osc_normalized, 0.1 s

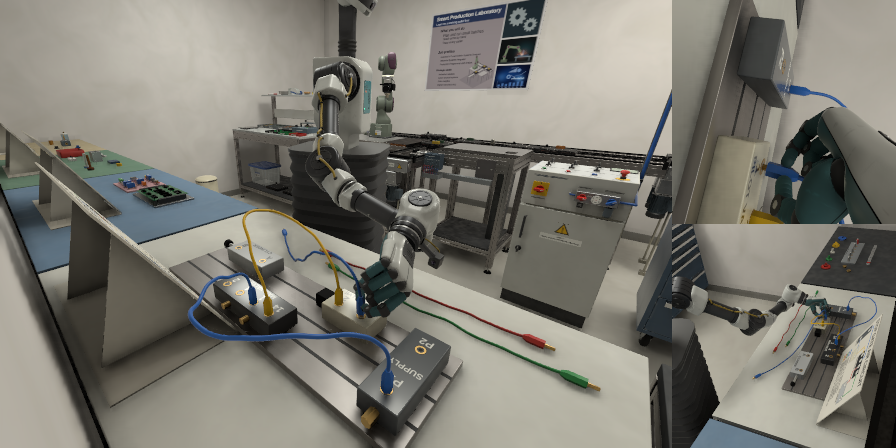R 289 -763 66, -66 -49 -56, 56 -83 7, 2, tips 15 34 107, 18 57 107, 6 45 63, -10 43 55, -22 42 51. Base. Camera 409 -1165 385, -34 86 -38, 93 37 0

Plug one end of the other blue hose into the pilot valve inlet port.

[0.000, 0.001, -0.021, -0.025, -0.009, -0.013, 1.00, 0.000, 0.000, 0.000, 0.000, 0.000, 0.000, 0.000, 0.000, 0.000, 0.000, 0.000, 0.000, 0.000, 0.000, 0.000, 0.000, 0.000, 0.000]
